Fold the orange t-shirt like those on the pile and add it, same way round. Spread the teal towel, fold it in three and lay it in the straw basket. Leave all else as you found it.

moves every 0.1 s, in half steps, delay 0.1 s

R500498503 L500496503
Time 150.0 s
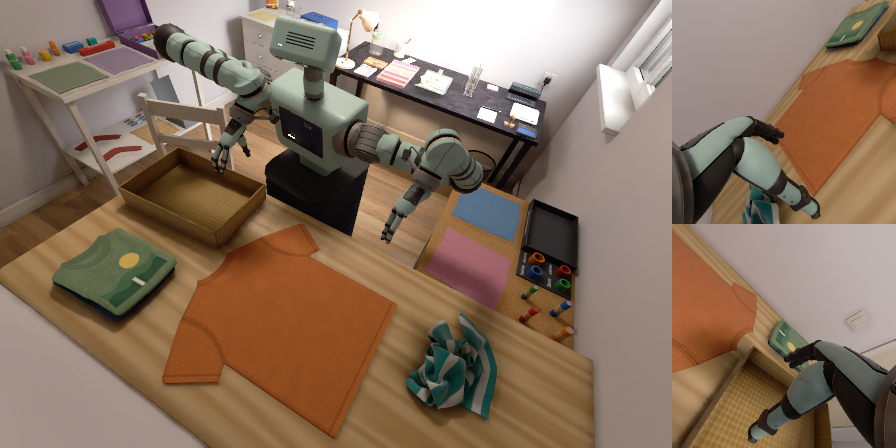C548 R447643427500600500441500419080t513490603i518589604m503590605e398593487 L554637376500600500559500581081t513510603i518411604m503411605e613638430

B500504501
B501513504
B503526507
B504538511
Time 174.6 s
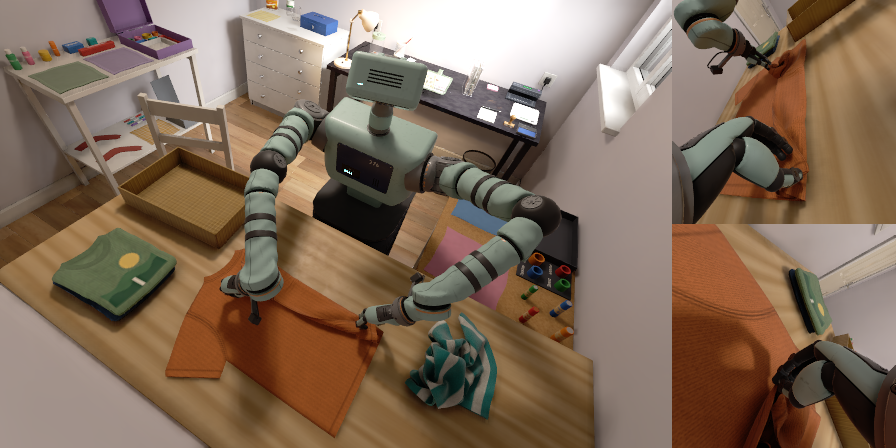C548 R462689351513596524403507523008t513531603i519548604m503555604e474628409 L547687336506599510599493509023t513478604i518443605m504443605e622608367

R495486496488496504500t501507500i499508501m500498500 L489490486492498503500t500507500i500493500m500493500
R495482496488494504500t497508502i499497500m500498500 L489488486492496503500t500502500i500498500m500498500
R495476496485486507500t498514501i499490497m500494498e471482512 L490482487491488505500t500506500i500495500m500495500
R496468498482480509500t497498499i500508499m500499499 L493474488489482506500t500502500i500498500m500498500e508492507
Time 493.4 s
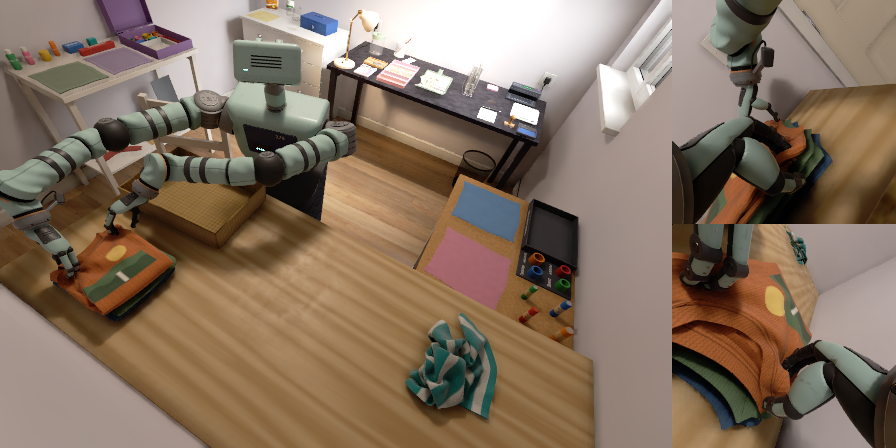C548 R355681358488596476585498448038t513516604i518565604m503568605e356646448 L375682393481595476559530575034t513484604i518439605m504436605e472641421

R499504506t500496500i501503500m500499500 L507494509505500496500
R499502506i501502500 L509494511506500495500m500501500
R499500506t500496500i501503500m500501500 L510492513506500495500m500502500
R499498506i501502501 L511490514505500496500m500503500
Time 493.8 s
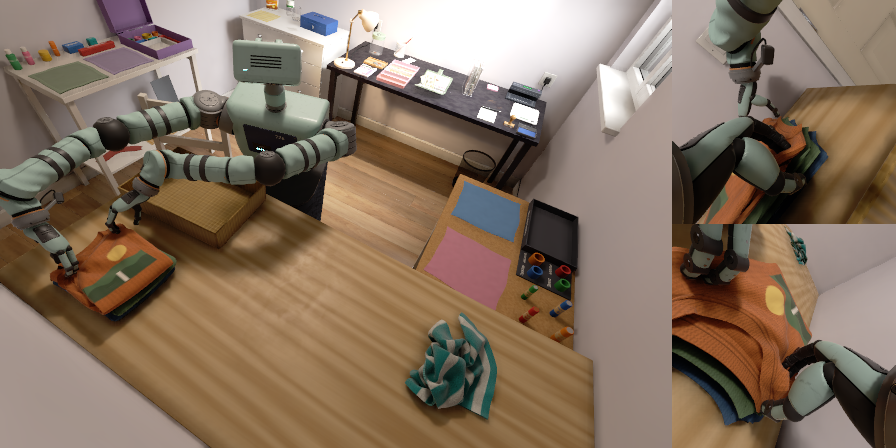C548 R354681358488596476585498448044t512512604i518569605m503568605e355646449 L376682395484597480560525576037t513484605i518436605m503432605e472640421

R501498507i501502501 L510492513503500498500m500503500
R502498506 L507492509503500498500m500503500
R501498504 L506494508
Ri501499500
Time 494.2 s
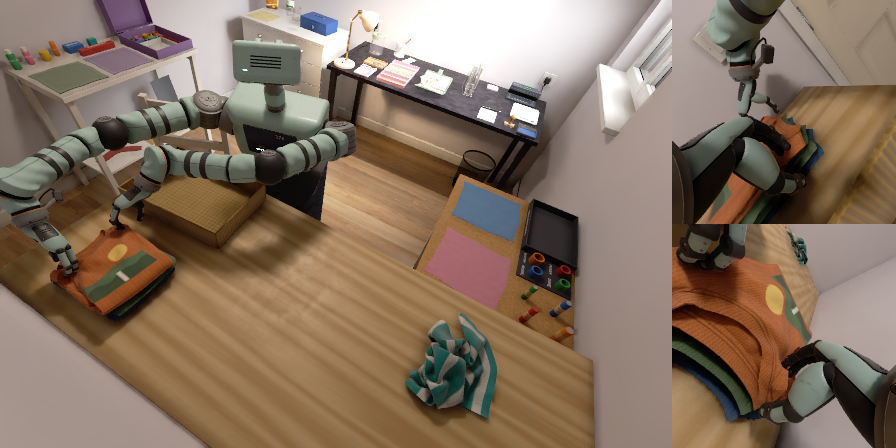C548 R354681359487596477585498448049t512509604i518572605m503570605e355646449 L377681397487598483561521577036t513485605i518437605m504435605e473638421

R504498505
Ri500498500
Ri500497500
hold
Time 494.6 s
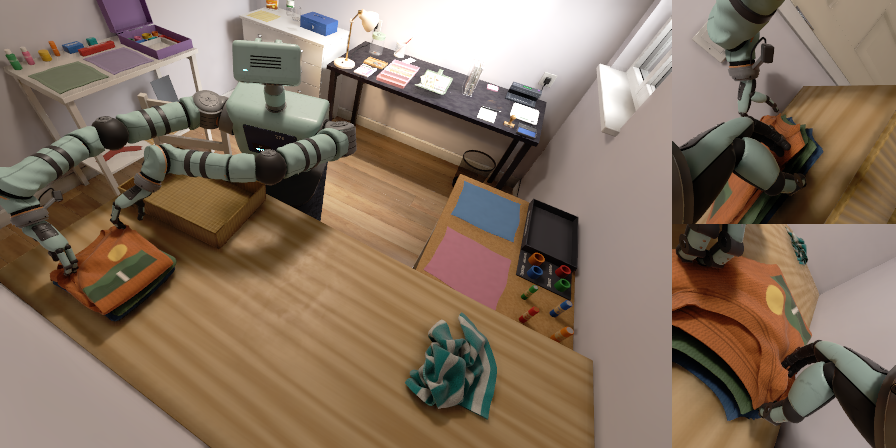C548 R354681359487596477585499448049t512509604i518572605m503570605e355646450 L378680397487598484561521577036t513485605i518437605m504436605e473638421

hold
Ri501496500
R502496503 L505494504
R504486505 L509484505
R506474508498500501500 L512474506498500501500t500502500i500498500m500498500
R509458511494500502500i500497500e492480509 L519462508497500502500
R508448514492500503500i499500500e489474516 L524452504497500502500t500502500
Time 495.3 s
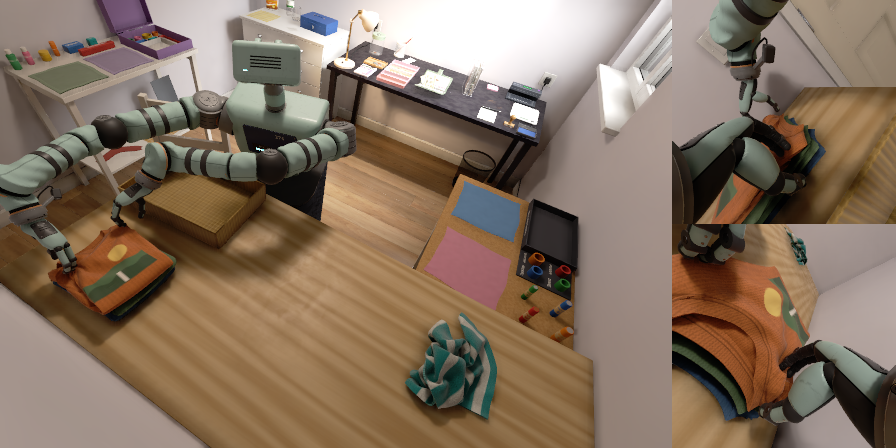C548 R354678359487596476585499448047t512509604i519569605m503570605e354645450 L379678398487598483561522576036t513485605i518436605m504436605e474636420

R509448515494504502500i499501500 L523450500497500502500
R509450515494508499500i499502500 L522452493495500504500t500501500i500499500m500499500
R508454514496510498500 L523456487t500501500
R507456515498512497500i500501500 L525456486497500502500t500501500i500499500
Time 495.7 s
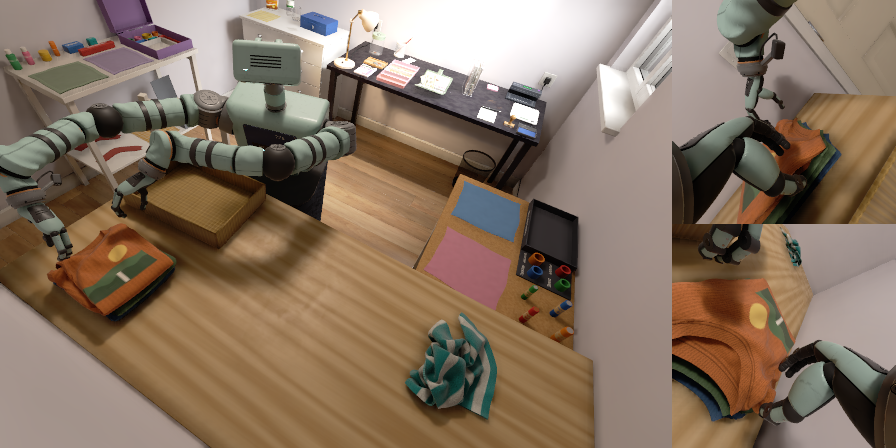C548 R355668362485595472584497445047t512509604i518569605m503570605e350639456 L383668397484597480560526576039t513487605i518435605m504434605e479631417

R508454517498512497500 L528456484497500502500t500501500e524476492
R508456519498512497500 L529458482497500502500t500501500i500499500m500499500
R509458521496512495500 L531458481495500504500
R508460519495512496500 L534460479t500501500
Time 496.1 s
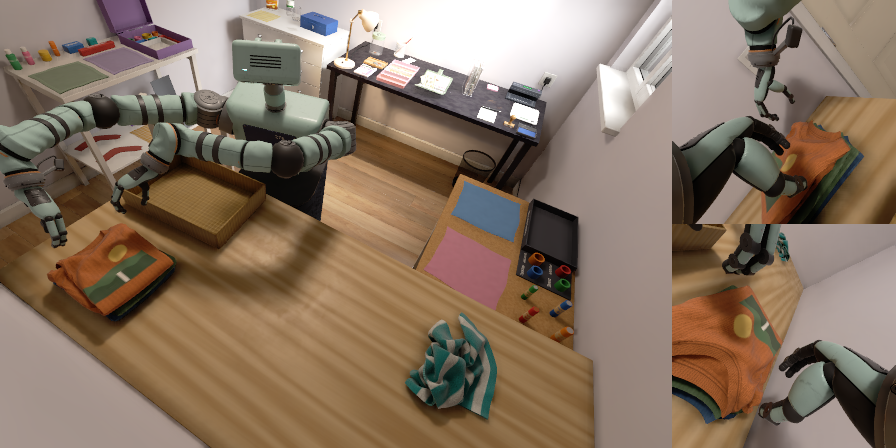C548 R356658365484595472578494438048t512509604i518570605m503570605e347635461 L388658393482596478560528575041t512487605i518434605m504434605e486625415

R506460521496512498500 L534462476497500502500
R506462521498512497500 L536464475495498504500t500501500i500499500
R506468521498510497500 L534468476
R505474519498508497500 L531472478498500501500
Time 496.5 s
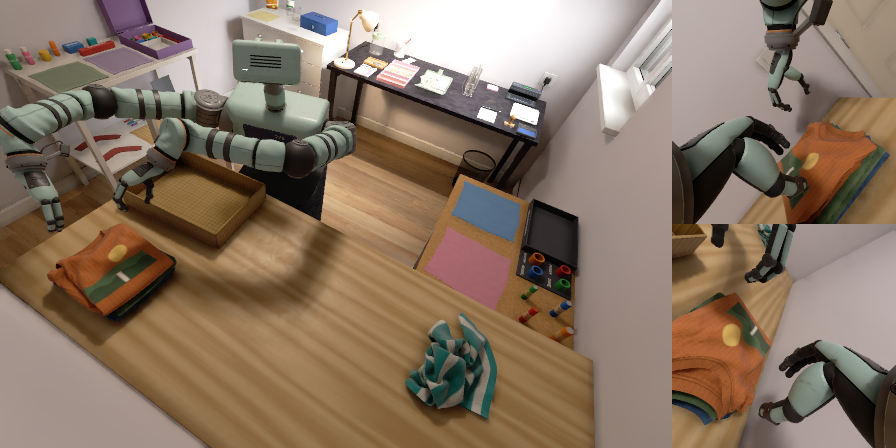C548 R357650369484594470572490431048t512509604i518570605m503570605e345631467 L395650388480595475559532574042t512488605i518433605m503433605e493622412

R504480515499506498500 L525480483498500501500
R503486510500504500500 L517486489498500501500
R503492508500502500500 L509492495
L504496499
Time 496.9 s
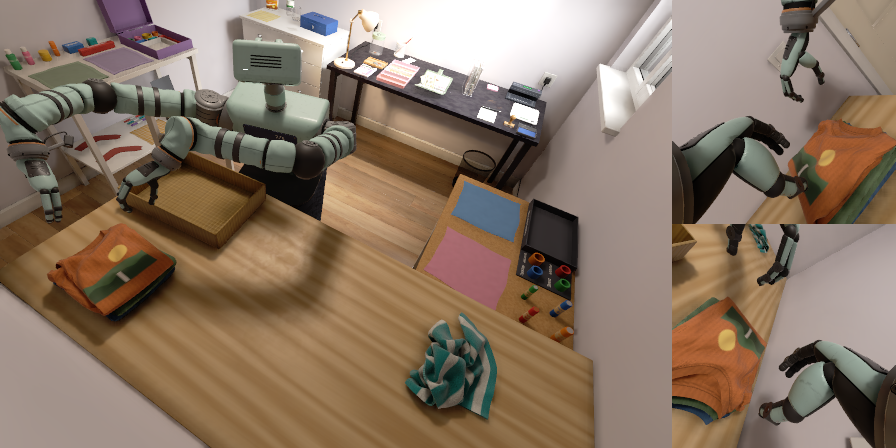C548 R357646372483594470568489427048t512509604i518570605m503570605e343629470 L401646383479594473558534574043t512488605i518433605m503433605e498621411

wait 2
L502496503
hold
R504496499
hold
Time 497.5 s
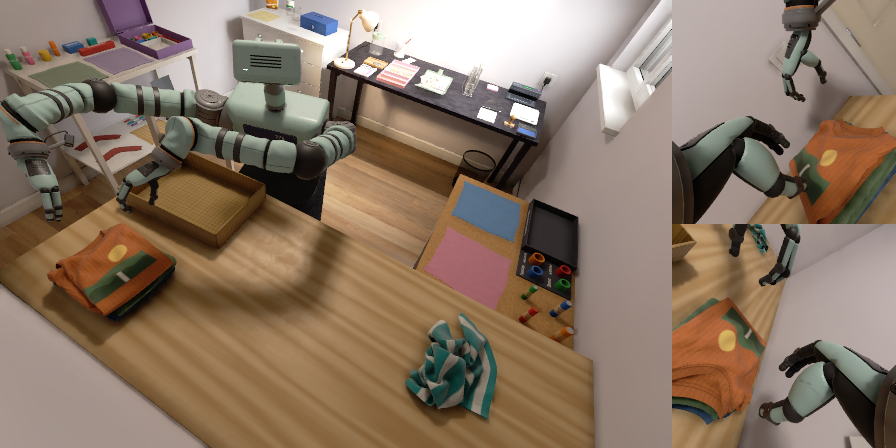C548 R357646372484594470568488427048t512509604i518570605m503570605e343629470 L401646383479594473558534574043t512488605i518433605m503433605e498621411

R503496500
L502496503
hold
hold
B501503501
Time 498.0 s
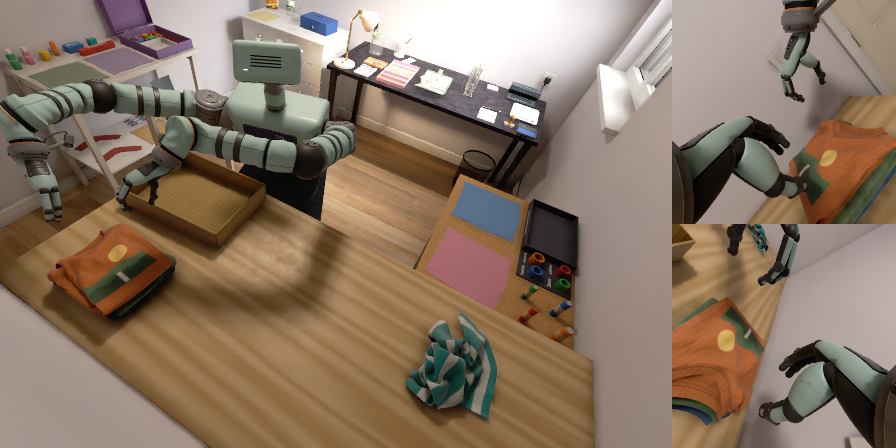C548 R358646372484594470568488427048t512509604i518570605m503570605e344629470 L400646383479594473558534574043t512488605i518433605m503433605e498621411

B503510504
B506520507
B510530510
B512539513
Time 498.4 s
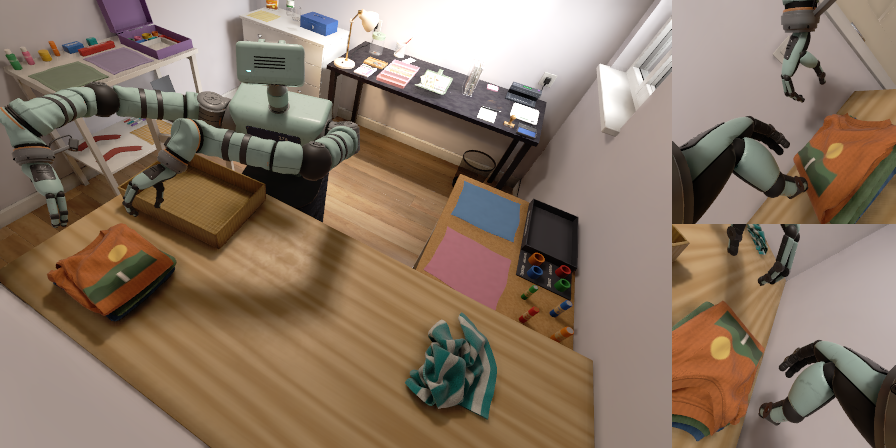C548 R367646366485594469569488429048t512509604i518570605m503570605e352629462 L410646378480594473557534575043t512488605i518433605m503433605e509621407

L509498498 B514547516
B516553519
B517558520
B518561521
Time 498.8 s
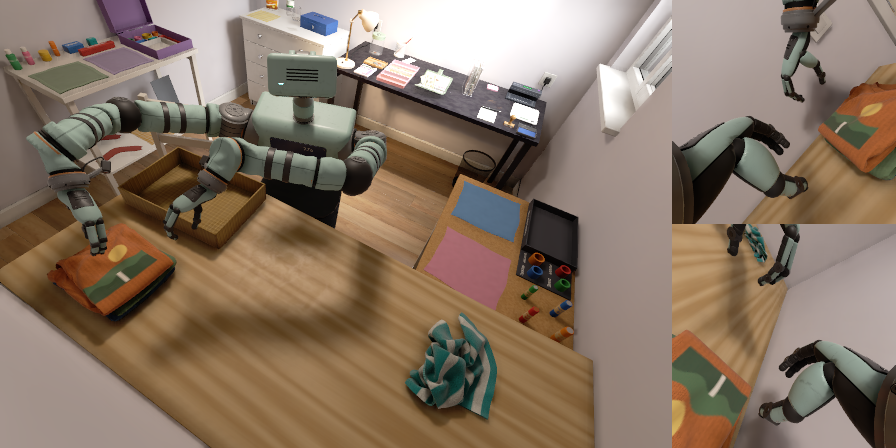C548 R393646350486594469573488432048t512509604i518570605m503570605e369629449 L435646365481594472553534578043t512488605i518433605m503433605e528621400

B519562522
B519562522
B518561521
B517557520
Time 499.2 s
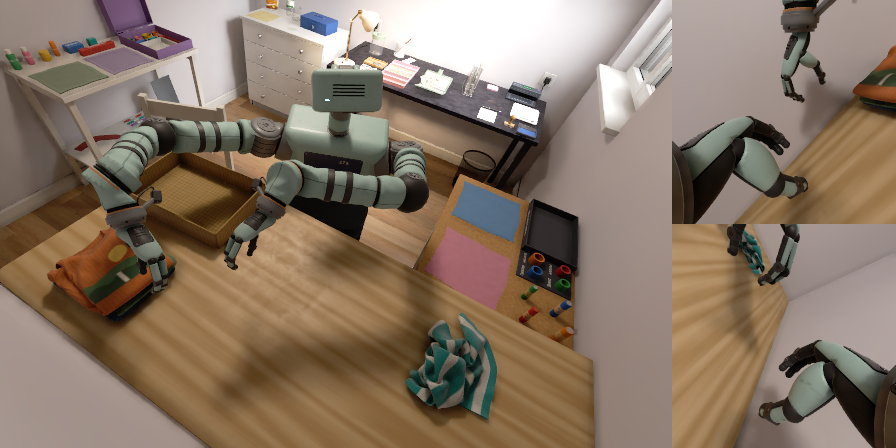C548 R435646329488594468577489438048t512509604i518570605m503570605e407629425 L476646347483594471547534581043t512488605i518433605m503433605e568621388

B515551518
B513544516
B511537513
B509528509
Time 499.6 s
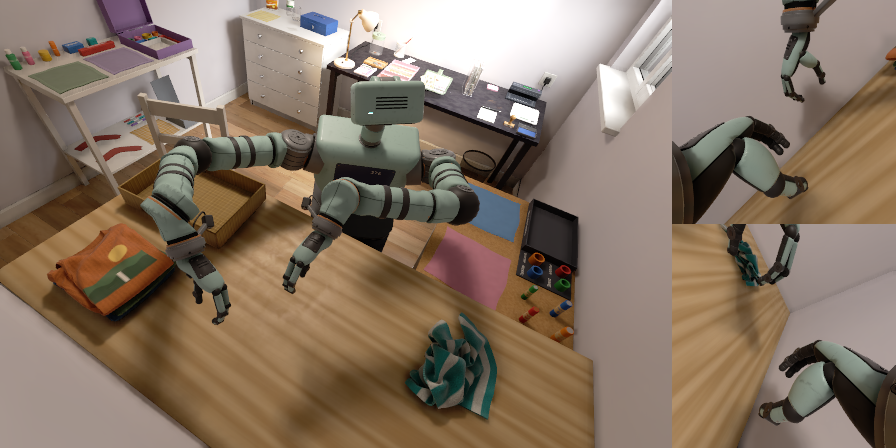C548 R461646319489594468580489441048t512509604i518570605m503570605e425629414 L501646338484594470543534584043t512488605i518433605m503433605e588621384

B506518506
B502508503
hold
hold
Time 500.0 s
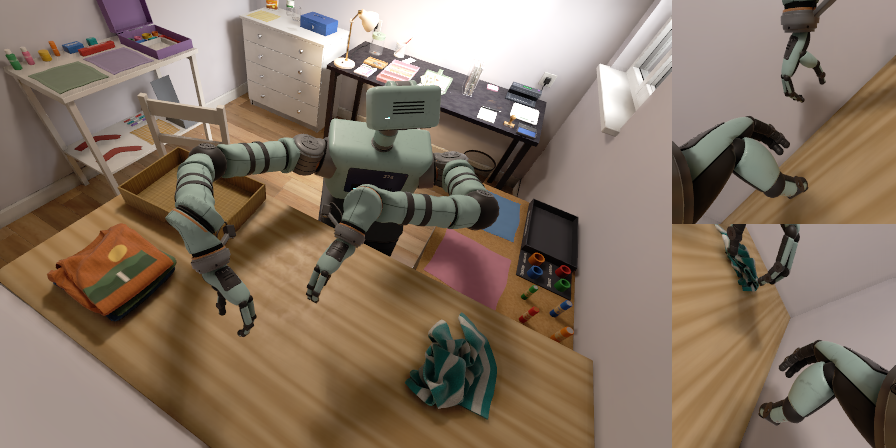C548 R470646315490594467581489443048t512509604i518570605m503570605e435629409 L509646335485594470542534584043t512488605i518433605m503433605e599621382

hold
hold
hold
hold
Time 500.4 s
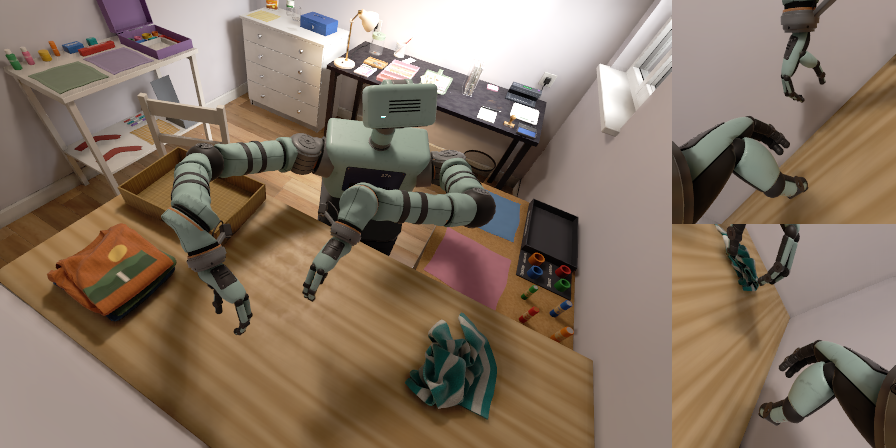C548 R469646315490594467581489443048t512509604i518570605m503570605e436629408 L509646335485594470542534584043t512488605i518433605m503433605e599621382

hold
hold
hold
R515496509502502499500 L525494493
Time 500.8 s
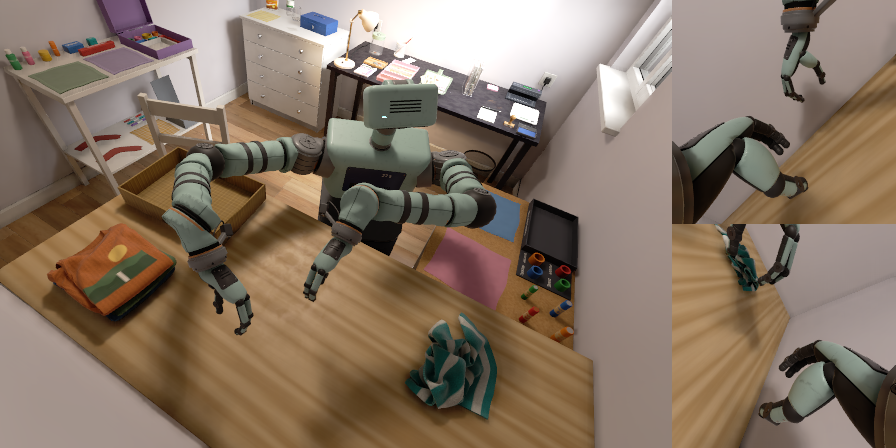C548 R469646316490594467581488443048t512509604i518570605m503570605e435629409 L508646335485594470542534584043t512488605i518433605m503433605e599621382

R529496515503502498500 L554492481502502499500
R544496521506504495500 L578488470503506498500
R555498528507506492500i500499500 L596486464506506498500i500501500
R559500530508506491500 L600486463506506498500
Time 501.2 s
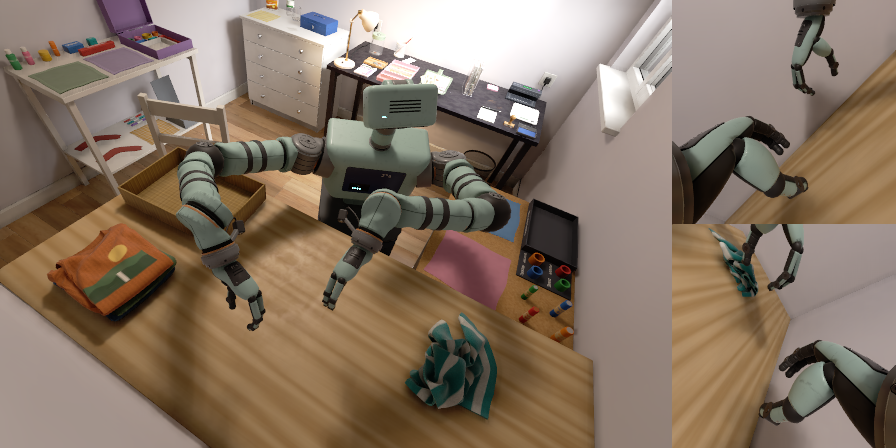C548 R476646319492595471579488440048t512509604i518570605m503570605e435628409 L521645330485595472545532584043t512488605i518433605m503433605e608622381

R559500530508506491500t500501500 L597488462505504496500t500499500
R561500529508506491500m500499500 L593488463505504496500
R562502528508506491500m500500501 L591488464505506496500i500501500
R565502528508504491500m500499500 L591490464505506496500m500501500
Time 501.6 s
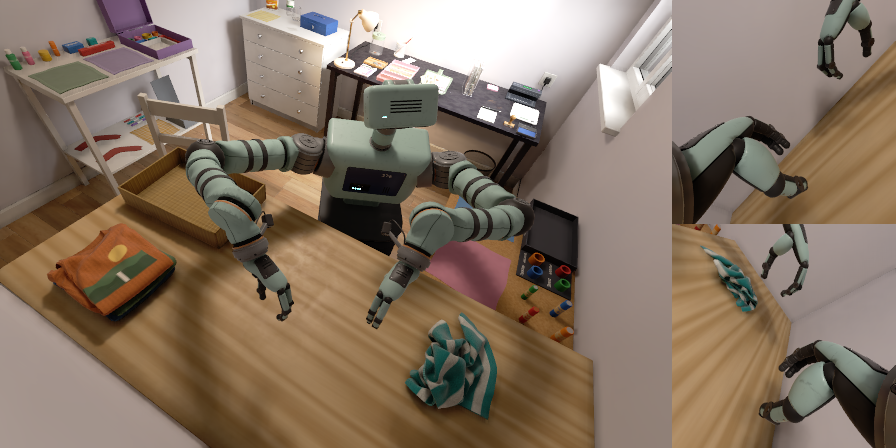C548 R491647326498597478574487435047t513510604i518569605m503569605e436627409 L545642320487596477550527583042t512488605i518433605m503433605e627626382

R566502527507504492500m500500501 L588492467506504498500m500501500
R568504526508506491500m500499500e519488482 L585492469506504498500
R568504526508506491500t500501500 L582492472505506496500t500499500
R571504526508506491500i500499500 L579494474505506496500
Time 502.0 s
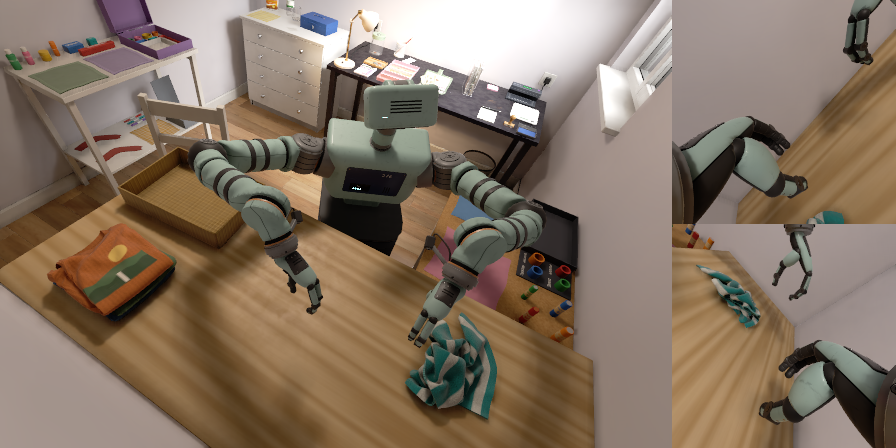C548 R506649332503599484571486431046t513510604i518569605m503569605e439624407 L564641313488597481554522581041t512488605i518434605m504434605e636628384

R571504526508506491500 L574496475505504496500
R570506524507506492500m500499500 L570496476505504496500m500501500
R571506523507506492500 L565496480504506495500
R574506524509506493500 L562496482499508493500e507500502
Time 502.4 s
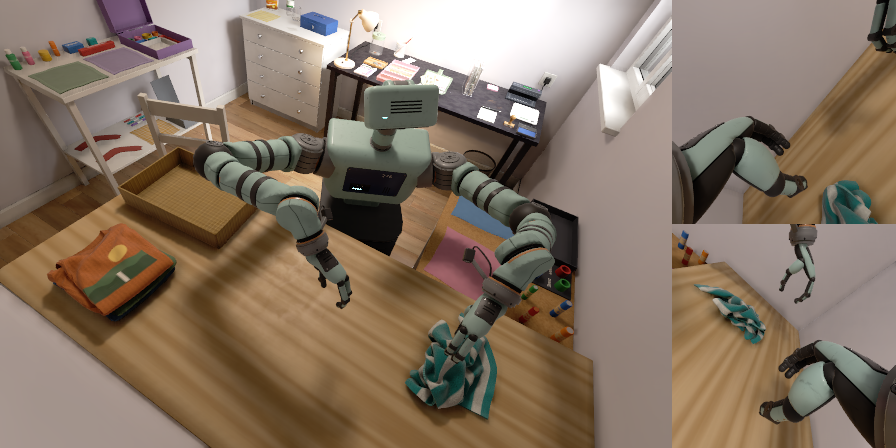C548 R520651336508599488567486427045t513510604i518568605m503568605e443623403 L578641307489598485557518580040t513487605i518434605m504434605e639630385

R577506524508508494500e544488468 L561498483497508490500
R578508523506510495500e546482472 L559498485496510488500
R578508523508510494500 L557498486496510488500
R581514523509510495500 L556502487496508488500
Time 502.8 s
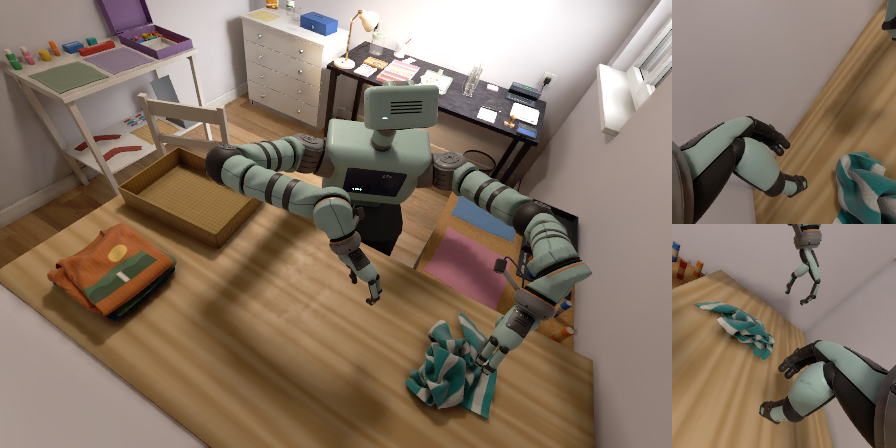C548 R537653341512599494561488422045t513511604i518568605m503568605e451620397 L592641303496599484564515575040t513487605i518434605m504435605e641630386

R582514520508510497500 L553504487496508488500
R583514519508510494500 L553504487495510486500
R585514518508510494500 L549504488496510488500
R588516518506510495500 L545506490496510488500
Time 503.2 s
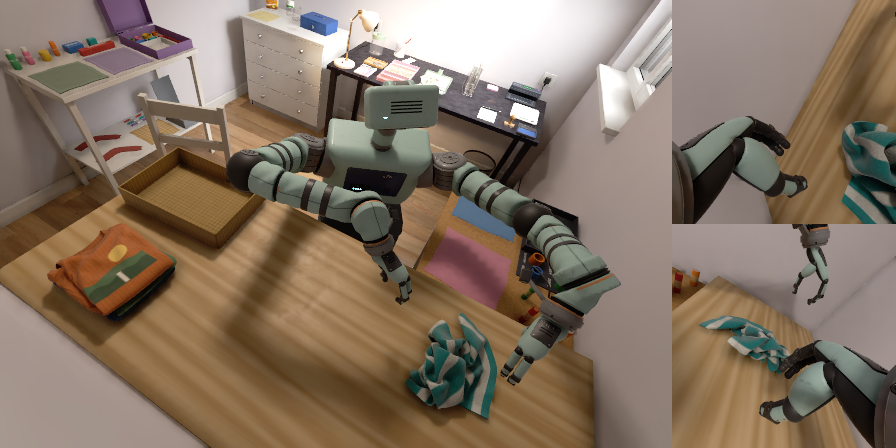C548 R556657345515599500554492416045t513511604i518568605m503568605e465617391 L604643299504598481571511570040t513487605i518434605m504435605e642631386

R589518517506510495500 L545506493496510488500
R590518518508510494500 L545506493496508488500
R592518517508510494500 L541508494495508486500
R592520514506510495500 L536508495495510486500
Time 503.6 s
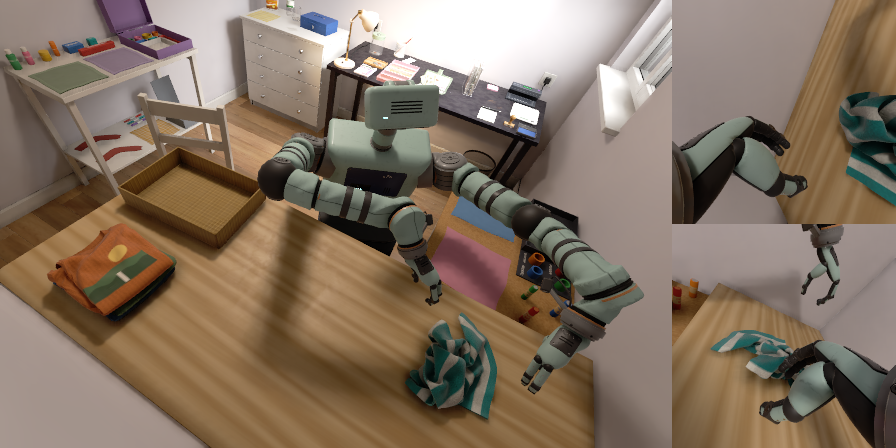C548 R577661348518598505547496412045t513511604i518568605m503568605e483616386 L615645296510597477577507564040t513487605i518434605m504435605e641631386

R592522514506510495500 L533508497496510488500
R584518513505510494500 L527508499497508490500
R573516512505508494500 L523508500495506491500
R553512509504506495500 L514506502497506492500
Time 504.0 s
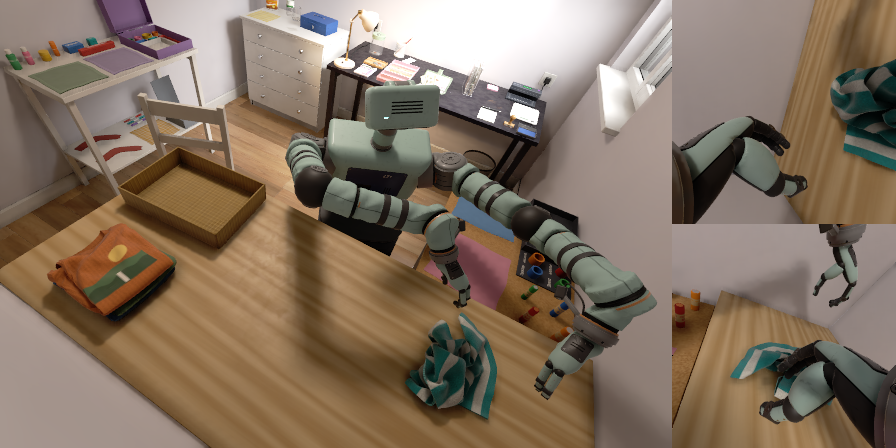C548 R599667351522597509540500408045t513511604i518568605m503568605e507619385 L624648294517595473582502558040t513487605i518434605m504435605e642632385

R535506506502504496500 L508502504498504494500
R515500503 L501498504
R502498503e511500501
hold
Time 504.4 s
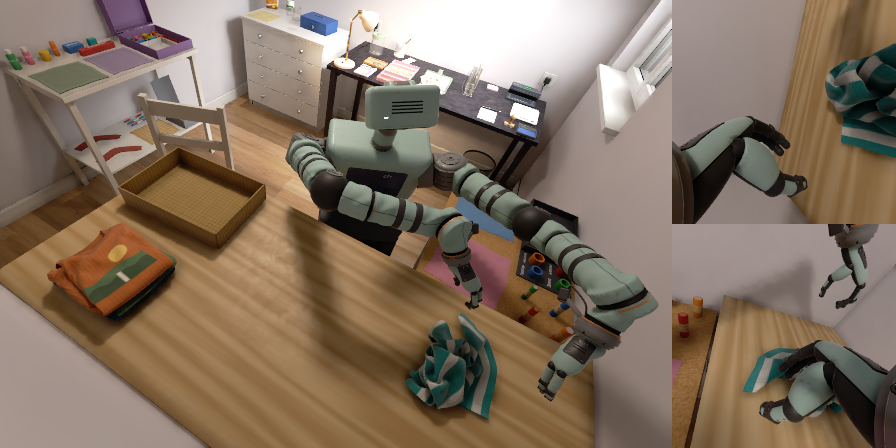C548 R605668352524597510538500407045t513511604i518568605m503568605e511621385 L625648294519594472583500556040t513487605i518434605m504435605e642633385

R497496502
hold
hold
R496496501
R494496502 L494496505
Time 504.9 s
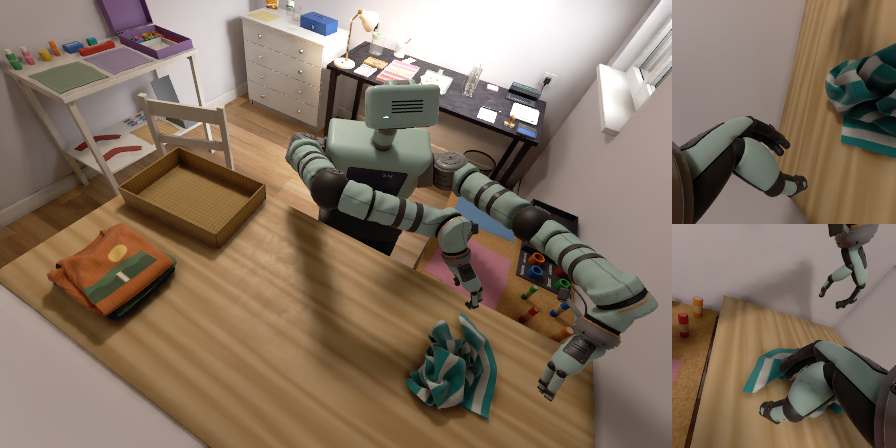C548 R604668352524597510538500407045t513511604i518568605m503568605e512620386 L625648294519594472583500556040t513487605i518434605m504435605e642633386

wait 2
R497496502
hold
R498498501
R505504496498498501500
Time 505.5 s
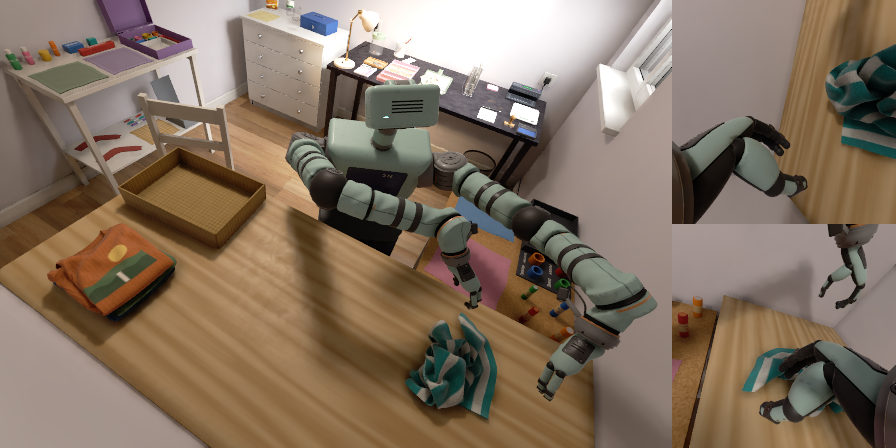C548 R604668352524597510538500407045t513511604i518568605m503568605e511620386 L625648294519594472583500556040t513487605i518434605m504435605e642633386

R511512491500496503500t500501500
R520520487500496503500i500499500
R525524483498494501500
R522526483498492501500
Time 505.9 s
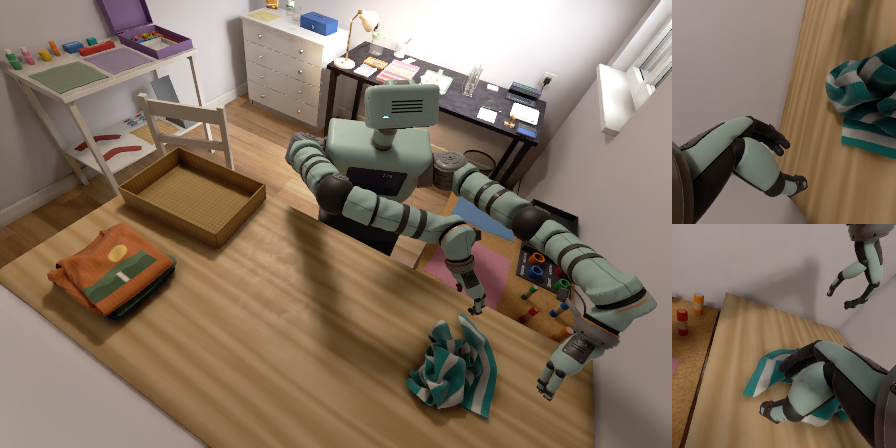C548 R609673348522597510541500409044t513511604i517567605m503568605e517625385 L625648294519594472583500556040t513487605i518434605m504435605e642633386

R519528485498492501500t500501500
R517528486497492502500t500505500i500497500m500498500
R515530491497494502500t500501500i500499500m500499500
R514532492498494501500
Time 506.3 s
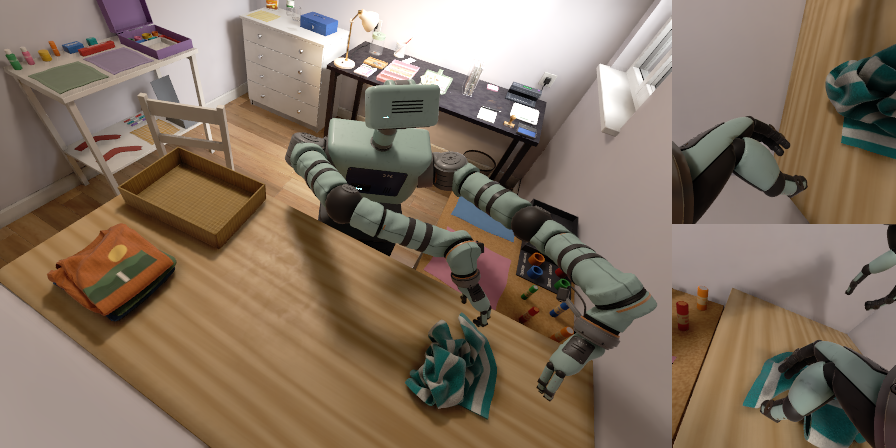C548 R613679345519598511546501411040t513513604i517566605m503567605e521631386 L625648294519594472583500556040t513487605i518434605m504435605e642633386

R511532491498494501500
R508532494497494500500
R505532496
R503530498
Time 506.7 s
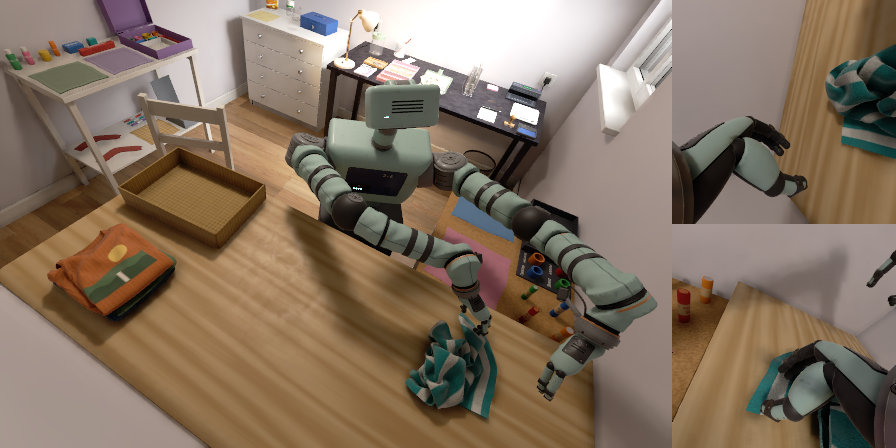C548 R615687343518598511550500414041t513513604i517566605m503567605e526638386 L625648294519594472583500556040t513487605i518434605m504435605e642633386

R502526499
R500518500
R498514504
R498510504501500502500m500501501
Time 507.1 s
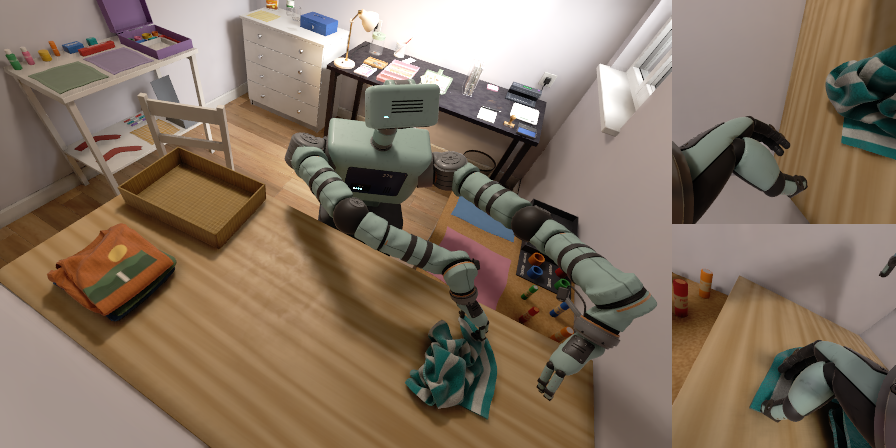C548 R616692342519598510550499413040t513513604i517566605m503566604e527642386 L625648294519594471583500556040t513487605i518434605m504435605e642633386

hold
Rm500500502
hold
R496508505t500502500i500498500m500499502
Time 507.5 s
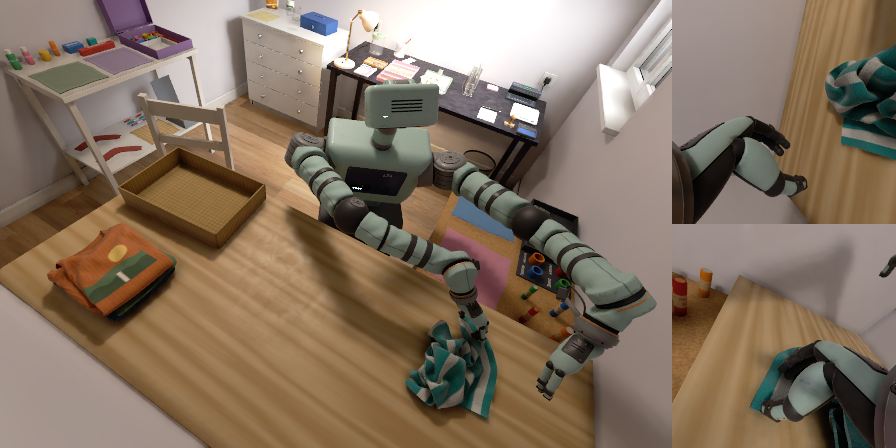C548 R616692342518598509550499413040t513512604i517566605m504565604e528642387 L625648294519594472583500556040t513487605i518434605m504435605e642633385

Rt500508499i500495499m500500501
Rt501518497i500489498m500496500
Rt502525494i500484497m500493500
Rt502521494i500486497m500491500
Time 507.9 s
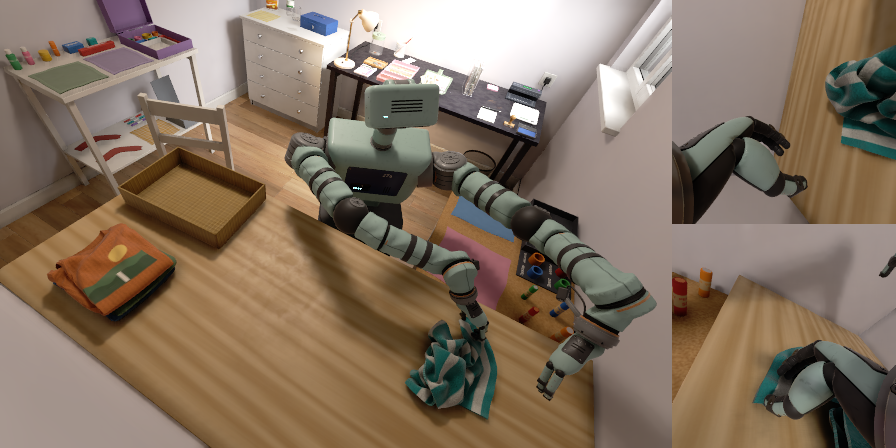C548 R616693342518598509550499413020t514527602i517556604m504563603e528642387 L625648294519594472583500556040t513487605i518434605m504435605e642633385

Rt501512496m499492500
Rt500502500i500497500m499495501
Rt499496502i500501501m499499502
Rt499489504i500505502m500501503
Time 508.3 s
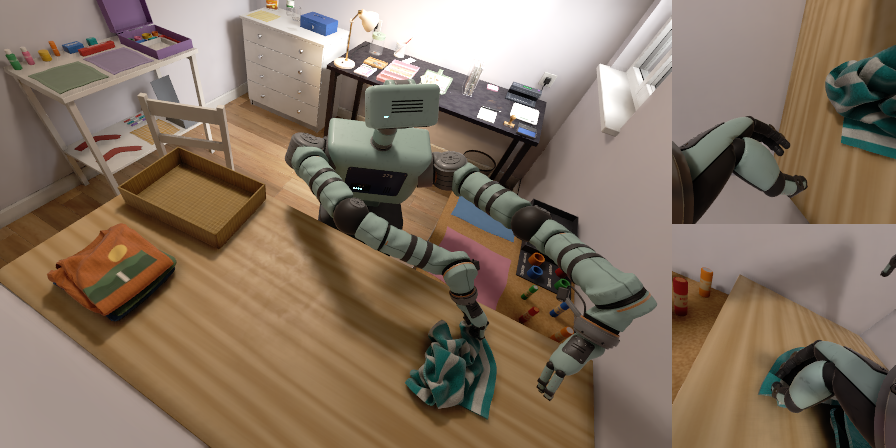C548 R616693342518598510550499414006t514535600i518551603m504556602e528642387 L625648294519594472583500556040t513487605i518434605m504435605e642633385

Rt498486504i500507502m500502503 L498498504
Rt499489503i500505501m500500503
Ri500502501
Rt500500501m500504502
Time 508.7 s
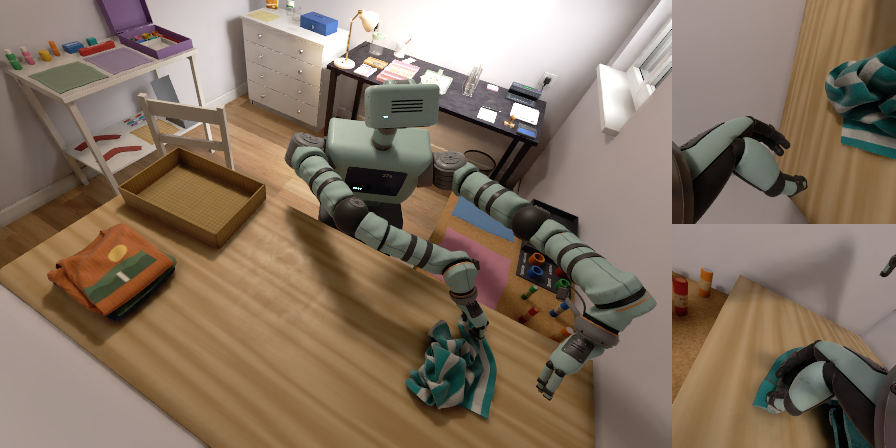C548 R616692342518598510550499413021t513522604i518557605m504556603e528642387 L625648295519594472583500556040t513487605i518434605m504435605e642633386

Rt501511497i500494498m500501501
Rt502521493i500487496m500498500
Rt502522492i500486495m500496500
Rt502518493i499489497m500495500
Rt501516493i499490496m500495500
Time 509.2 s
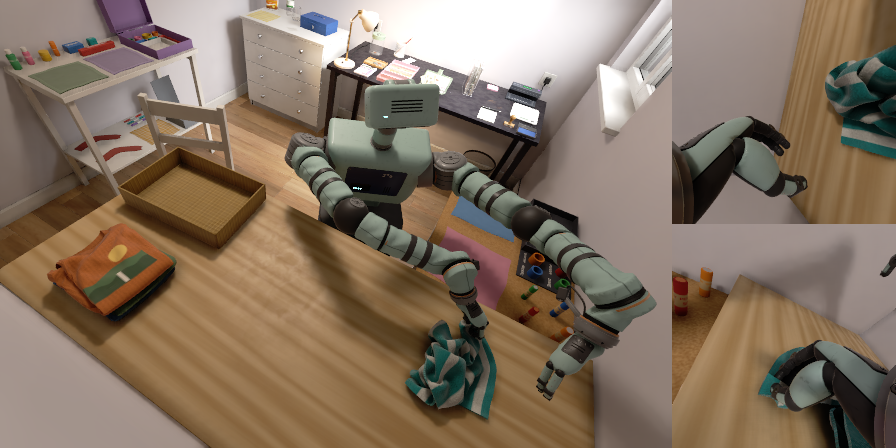C548 R616693342518598510550499413005t514534601i518549603m504555602e528642387 L625648295519594472583500556040t513487605i518434605m504435605e642633386

Ri499489496
Rt502517492i500488495m500495500
hold
Rt502517492i500487495
hold
Rt501518491m500496500
Ri498486495
hold
Rm499496500
hold
Rt502519491i500486494m500496500
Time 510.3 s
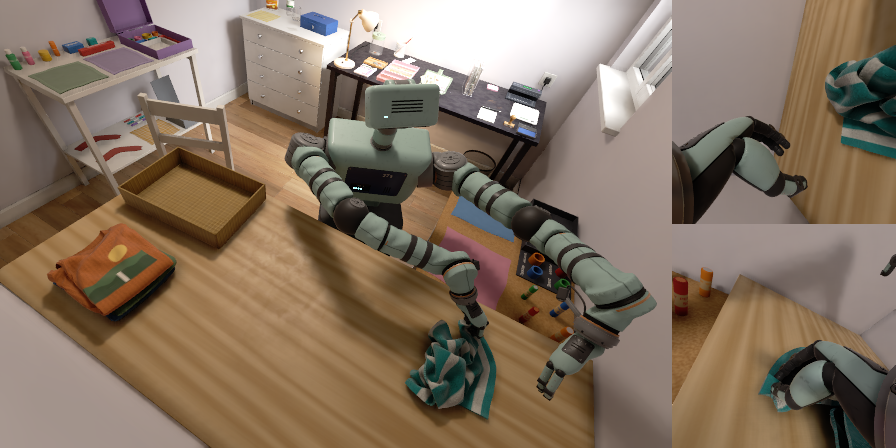C548 R616693342518598510550500413003t513535602i517550604m504551602e528642387 L625648295519594472583500556040t513487605i518434605m504435605e642633386

hold
Rm500496500
R495504504i498485494
R496498505i498485494
R495490506m500495500
R489482509t503520491
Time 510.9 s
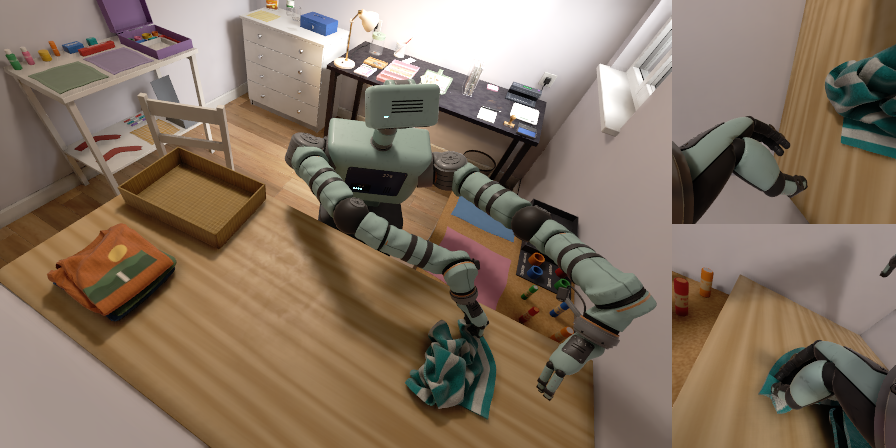C548 R616692342518598510550500414002t513535602i517550604m504550603e528642387 L625649294519594472583500556040t513487605i518434605m504435605e642633386

R486476511502498499500i500484494m500496499
R483476511500496497500t503521490m500495498
R480480513500496497500i499483493e475486491
R477482516502494499500t502522489e473486491
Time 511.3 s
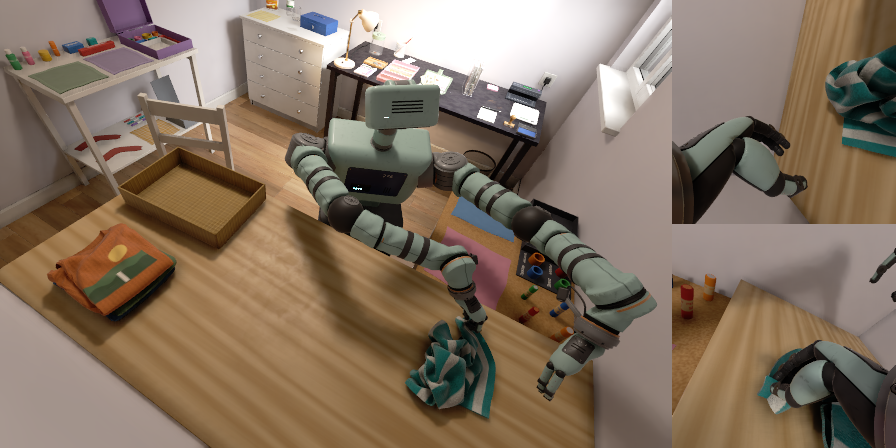C548 R613688344519598511552499415001t513535603i517549605m504549604e522638384 L625648294519594472583500556040t513487605i518434605m504435605e642633386

R474486515503494498500e469494489
R473490514503496498500m500495498e467496490
R475492514502496499500
R480496513
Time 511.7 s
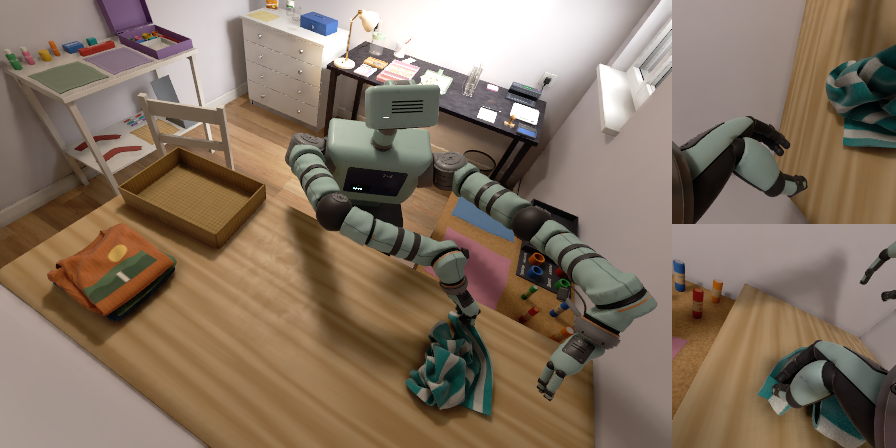C548 R608686347520597513555500417001t511535603i514549605m503549604e515635382 L625648294519594472583500556040t513487605i518434605m504435605e642633386

R486496511
R492496506502498499500
hold
R497498502500500500500
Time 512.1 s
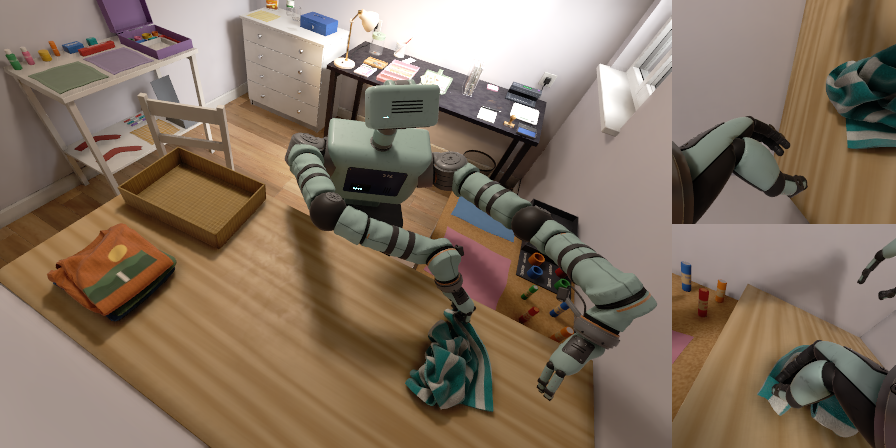C548 R606686348520597514556500417001t511535603i514549605m503549604e512635382 L625648294519594472583500556040t513487605i518434605m504435605e642633386

hold
hold
R497496502497500500500 L491510505501500502500
R497496502495502496500 L485524504501498502500t500499500
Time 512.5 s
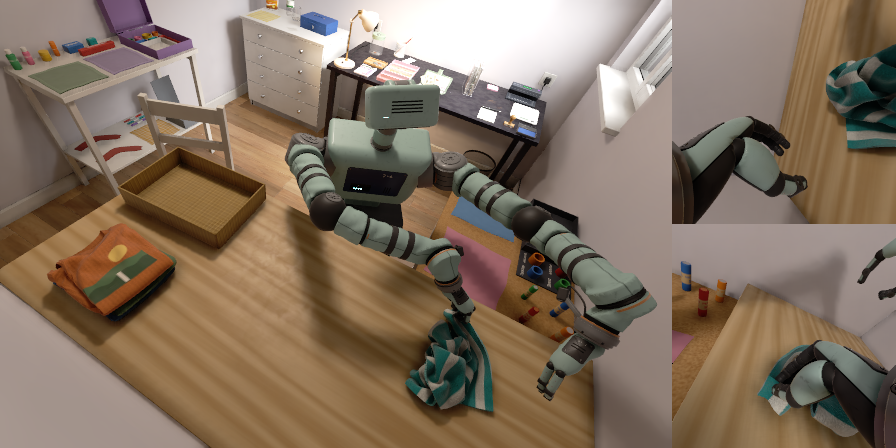C548 R606686348520597513556499417001t511535603i514549605m503549604e512634382 L624650294519594472583500556040t513487605i518434605m504435605e642634386

R497498502489504493500 L480540503504496502500i500501500
R496498501487504493500 L477552503505496504500
R494498502487504490500 L475556504505496504500
R495498504487504490500 L475558504505496504500t500499500
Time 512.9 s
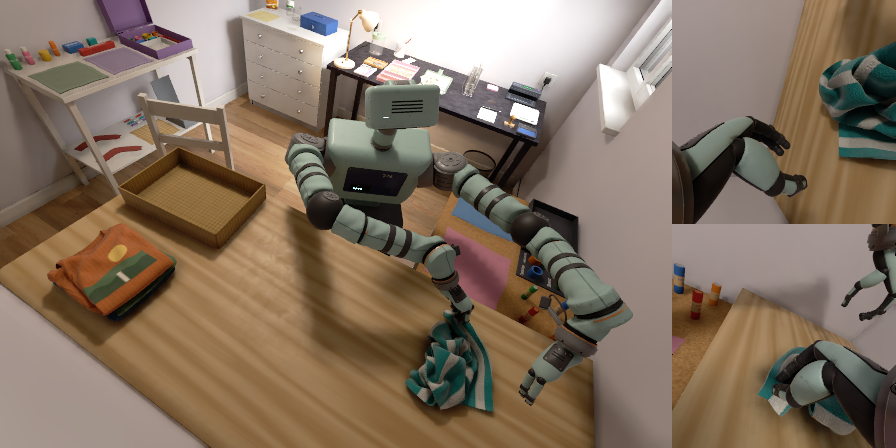C548 R606686347525597505554490416001t511535603i514549605m503549604e510634381 L620659294518595475581500559039t513486605i518435605m504435605e644638385

R495496504487504493500 L476558506505494506500
R498498504488504491500 L479556506504494505500
R498498504487504490500 L482556506505496504500i500501500m500501500e499524498
R495498504485504491500e490508497 L483558508505496504500m500501500
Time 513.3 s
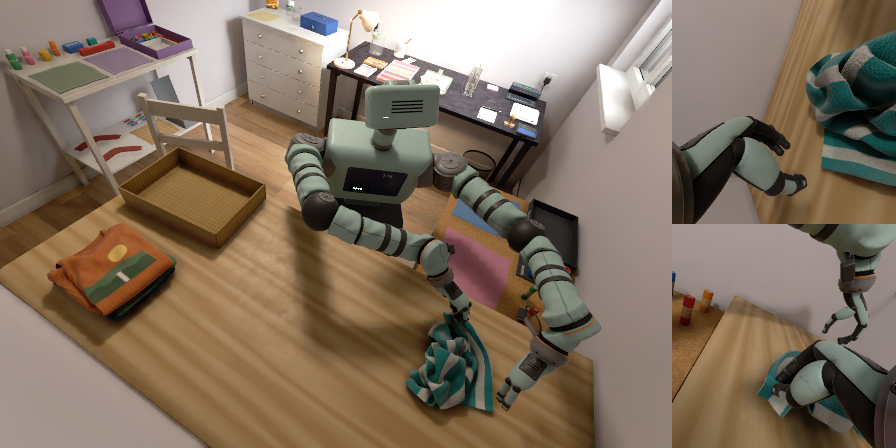C548 R606686347532595495550478416001t511536603i514550605m503549604e508634381 L616673295516597480578500562038t513486605i518435605m504435605e646645386

R495498504485504491500 L483558508505496504500
R498498504488504491500 L486558508505496504500
R498498504494502495500 L487554510
L489544509
